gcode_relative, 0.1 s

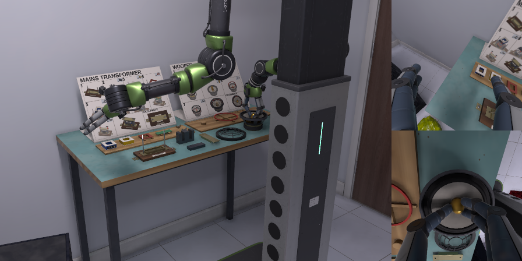R 372 -191 68, -7 -1 -100, -97 -22 7, 14, tips 0 -16 145, 12 16 146, -12 15 146. L 346 559 192, 74 27 -61, 41 -91 10, 126, tips 0 75 145, 12 -74 147, -12 -74 147. Base. Camera -975 1011 659, 78 -51 -35, -55 -84 -1

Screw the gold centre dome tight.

T1 G91 G1 X0.0 Y0.0 Z1.0 A0.0 B0.0 C0.0 S1.0
T1 M100 (thumb) 0.0 -7.0 2.0
T1 M100 (index) 0.0 6.0 1.0
T1 M100 (middle) 0.0 6.0 2.0
